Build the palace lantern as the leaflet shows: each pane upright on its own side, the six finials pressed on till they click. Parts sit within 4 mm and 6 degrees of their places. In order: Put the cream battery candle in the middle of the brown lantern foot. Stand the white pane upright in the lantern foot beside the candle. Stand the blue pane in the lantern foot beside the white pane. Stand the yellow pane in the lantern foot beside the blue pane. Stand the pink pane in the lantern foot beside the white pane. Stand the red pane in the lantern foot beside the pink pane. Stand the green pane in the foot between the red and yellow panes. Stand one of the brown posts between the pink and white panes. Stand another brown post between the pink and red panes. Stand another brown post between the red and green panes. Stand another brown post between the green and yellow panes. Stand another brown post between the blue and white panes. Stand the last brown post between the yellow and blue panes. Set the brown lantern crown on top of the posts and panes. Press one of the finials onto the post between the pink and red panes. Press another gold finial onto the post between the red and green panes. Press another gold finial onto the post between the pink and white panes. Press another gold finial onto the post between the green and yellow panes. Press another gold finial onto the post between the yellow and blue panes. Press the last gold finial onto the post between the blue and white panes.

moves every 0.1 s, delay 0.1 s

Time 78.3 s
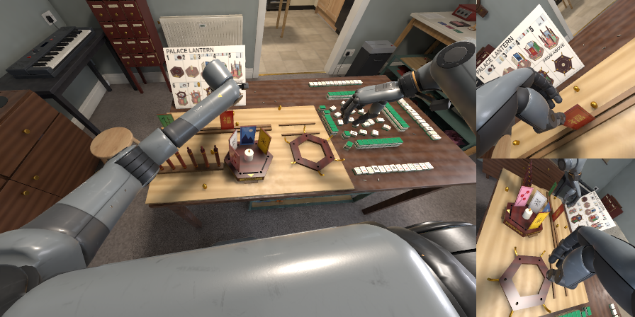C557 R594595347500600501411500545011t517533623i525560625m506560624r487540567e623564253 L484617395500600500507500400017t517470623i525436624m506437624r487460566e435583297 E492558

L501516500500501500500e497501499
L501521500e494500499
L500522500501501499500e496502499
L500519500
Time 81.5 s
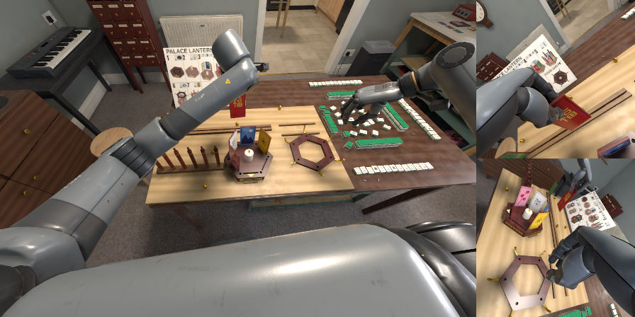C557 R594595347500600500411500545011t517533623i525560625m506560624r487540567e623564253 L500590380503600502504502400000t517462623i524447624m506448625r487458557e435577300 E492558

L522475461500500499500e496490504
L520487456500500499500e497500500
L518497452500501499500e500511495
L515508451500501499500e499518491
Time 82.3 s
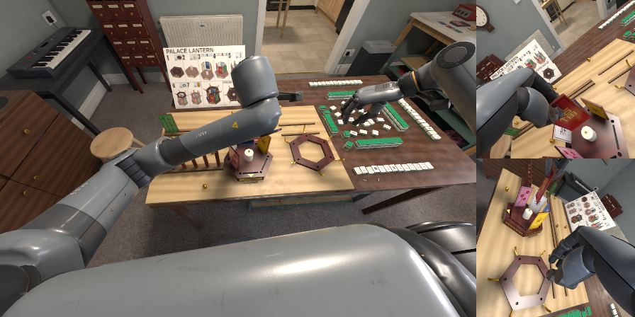C557 R594595347500600500411500545011t517533623i525560625m506560624r487540567e623564253 L511593343506600505503505400000t517462623i524447624m506448625r487458557e431587294 E492558

L497539465500500499500
L497539469e483518480
L497538475500501500500e483514482
L497534484e487511485
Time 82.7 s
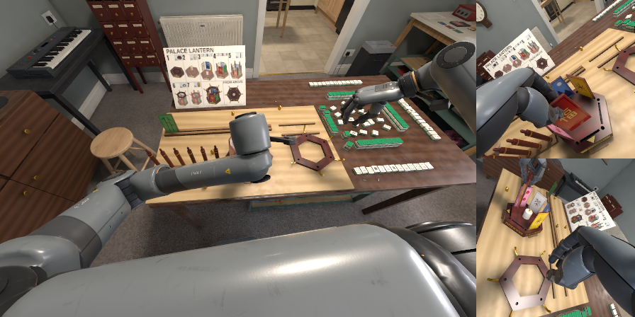C557 R594595347500600501411500545011t517533623i525560625m506560624r487540567e623564253 L510609330507600506502506400000t517462623i524447624m506448625r487458557e424596285 E492558

L499527492e492508489
L500516498499500500500
hold
hold
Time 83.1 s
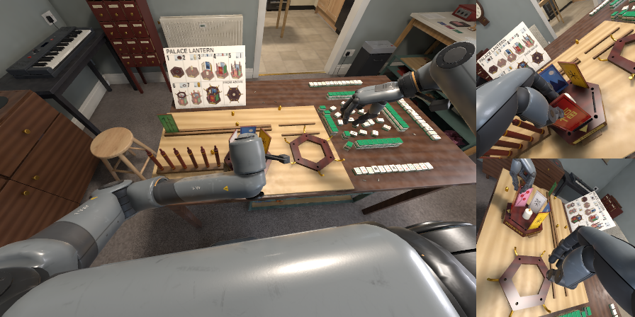C557 R594595347500600500411500545011t517533623i525560625m506560624r487540567e623564253 L510617327507600505502505400000t517462623i524447624m506448625r487458557e422598282 E492558

hold
L499502500
L498504500501501499500
L498505500
L499506500
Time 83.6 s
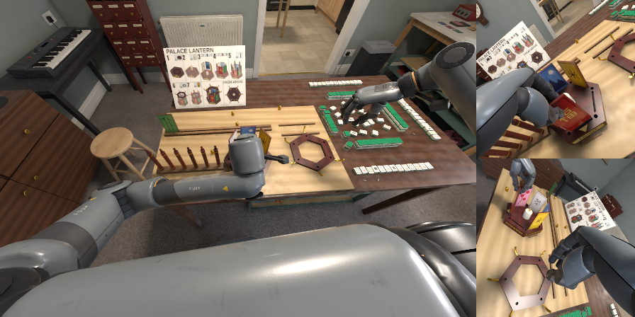C557 R594595347500600500411500545011t517533623i525560625m506560624r487540567e623564253 L509618328508600506501506400000t517462623i524447624m506448625r487458557e421599281 E492558

L500506500
L500506500
L499504500
L498503500
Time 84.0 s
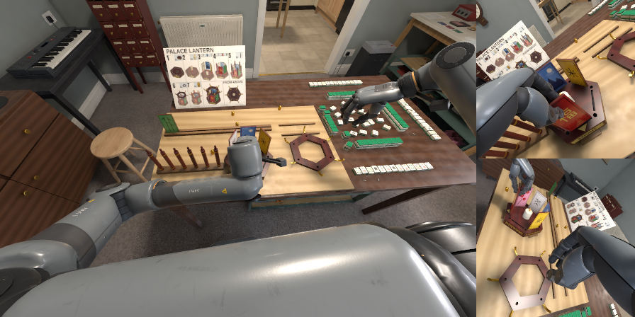C557 R594595347500600500411500545011t517533623i525560625m506560624r487540567e623564253 L509621327508600506501506400000t517462623i524447624m506448625r487458557e420599280 E492558

L501503500500500502500
L504504500500500504500
hold
hold
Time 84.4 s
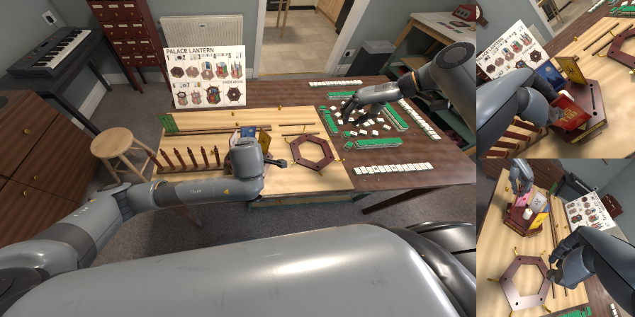C557 R594595347500600501411500545011t517533623i525560625m506560624r487540567e623564253 L510622328504600506501506400000t517462623i524447624m506448625r487458557e422599281 E492558

hold
hold
hold
L504502500500500503500t505472487i499515493m500515491r500499499
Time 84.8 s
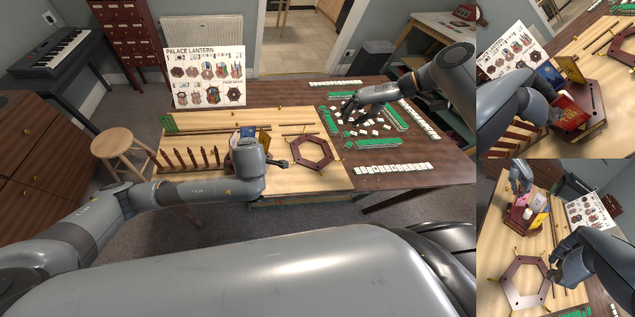C557 R594595347500600501411500545011t517533623i525560625m506560624r487540567e623564253 L510622328504600506501506400000t517462623i524447624m506448625r487458557e422599281 E492558

L507504500500500506500t504476490i499512495m500513492
L505504500t503480493i499510496m500511494
L501503500t502486495i499507497m500508496
L500502499t501495499i500503499m500503499
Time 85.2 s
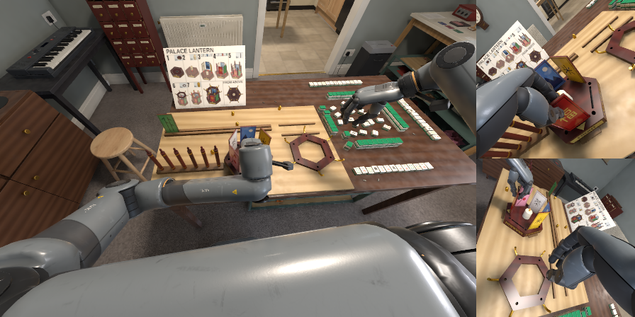C557 R594595347500600500411500545011t517533623i525560625m506560624r487540567e622564253 L511624328499600506500506400000t517463624i524446625m506448625r486457556e425599283 E492558

Lt500500499i500499500m500499500
Lt500501500i500499500m500499500
Li500498500m500498500
Lt500501500i500498500m500498500
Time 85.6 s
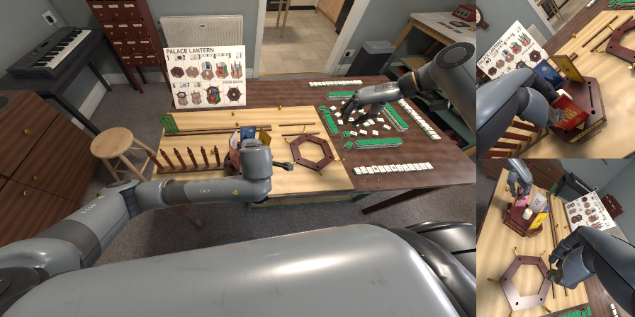C557 R594595347500600501411500545011t517533623i525560625m506560624r487540567e623564253 L511624327499600506500506400003t517465624i524445625m506446625r486457556e425599283 E492558

Lt500504500i500495500m500494500r500501502
Lr500502506
Lt500501500r500503506
Lr500502506
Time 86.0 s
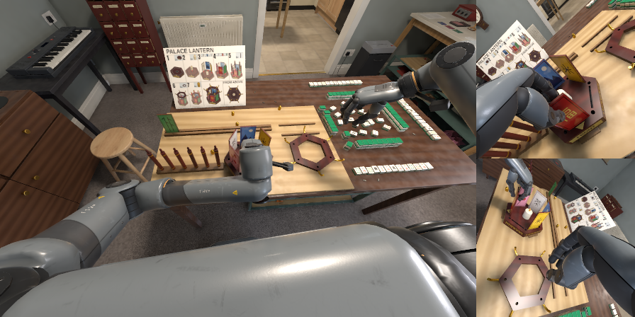C557 R594595347500600501411500545011t517533623i525560625m506560624r487540567e623564253 L512624327499600506500506400012t517468624i525440625m506440625r487459560e425599283 E492558

Lr500500505
Lr500500504
hold
hold
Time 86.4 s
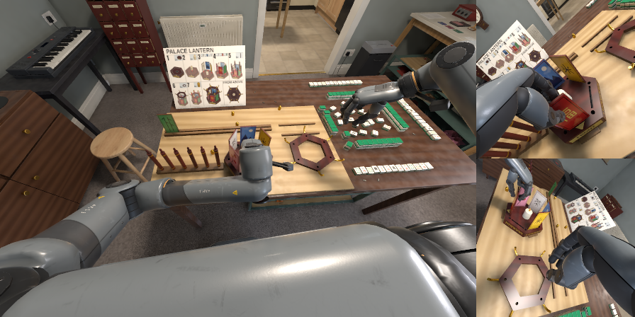C557 R594595347500600500411500545011t517533623i525560625m506560624r487540567e623564253 L511624327499600506500506400011t517467624i525439625m506440625r487460566e425599283 E492558

L499496500
L499492500
L500489500
L500486500
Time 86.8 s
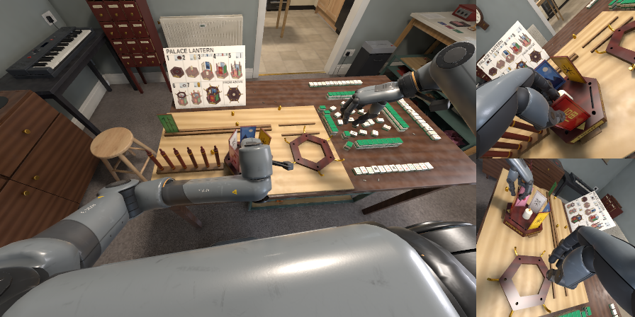C557 R594595347500600500411500545011t517533623i525560625m506560624r487540567e623564253 L511622327499600506500506400011t517467624i525439625m506440625r487460566e426598283 E492558

L500481500e503494508
L499477500
L495475503
L488479507t500502500i500498500m500497500
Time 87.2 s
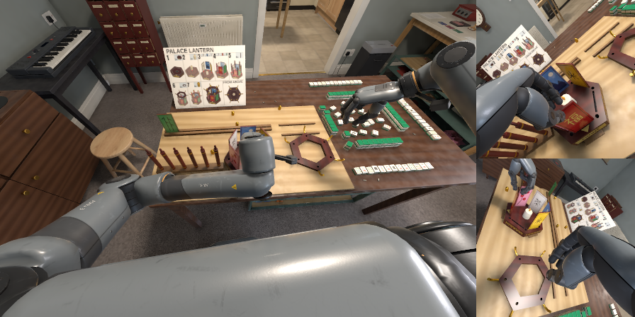C557 R594595347500600500411500545011t517533623i525560625m506560624r487540567e623564253 L511613328499600506500506400011t517467624i525439625m506440625r487460566e427596286 E492558

L473489516499499500500t500503500i500497500
L460499525
L454503529499499500500
L453504529e465492488
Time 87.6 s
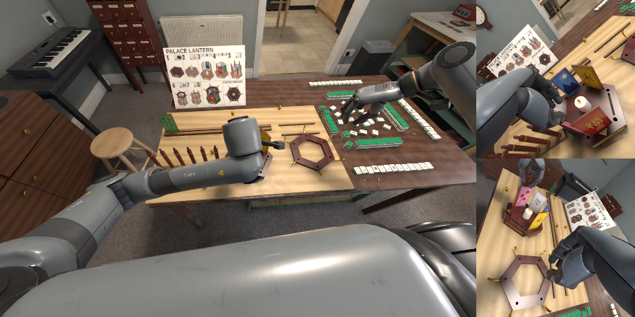C557 R594595347500600501411499545011t517533623i525560625m506560624r487540567e623564253 L498609336499600505501505400016t517470624i525437625m506437625r487460566e416594283 E492558

L454504529500499500500e467491488
L455503529500499500500e471491487
L455503529499499500500
L454504528
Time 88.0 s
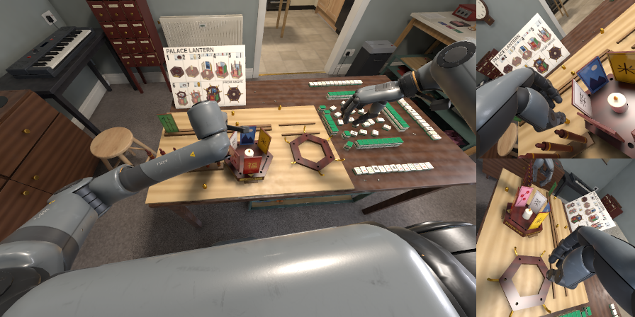C557 R594595347500600501411499545011t517533623i525560625m506560624r487540567e623564253 L478611349499600504503504400017t517470624i525437625m506437625r487460566e403590278 E492558

L454504528500499500500
L454503529
L455503529500499499500
L455504529499498500500
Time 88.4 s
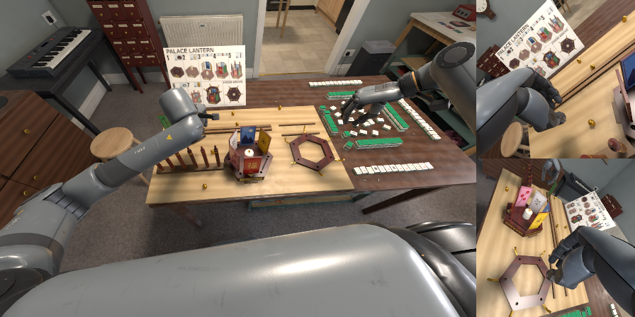C557 R594595347500600501411500545011t517533623i525560625m506560624r487540567e623564253 L459613361499600503504503400017t517470624i525436625m506437625r487460566e395587274 E492558

L454504529e488488498
L454503529500499500500e489487499
L454503529
L455503528500499499500
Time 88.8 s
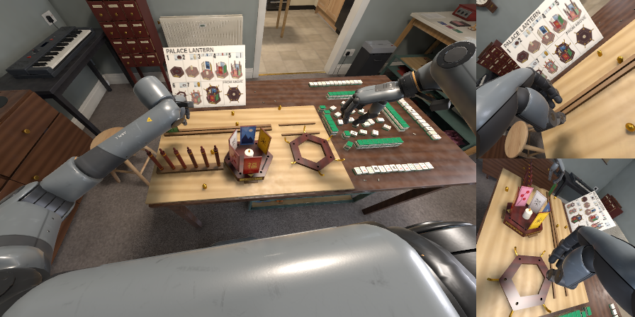C557 R594595347500600500411500545011t517533623i525560625m506560624r487540567e623564253 L439615374500600501505501400017t517470624i525436625m506437625r487460566e391582274 E492558

L454503528500499500500
L455503528500499500500
L461503525500499500500
L469502520500499500500
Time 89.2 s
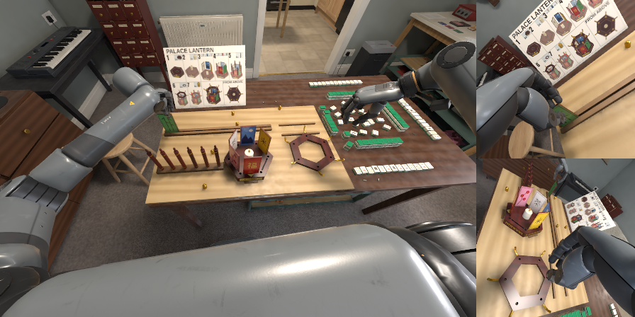C557 R594595347500600501411500545011t517533623i525560625m506560624r487540567e623564253 L420616386501600500506500400017t517470624i525436625m506437625r487460567e392578277 E492558

L483501511
hold
L500500499
L500500499
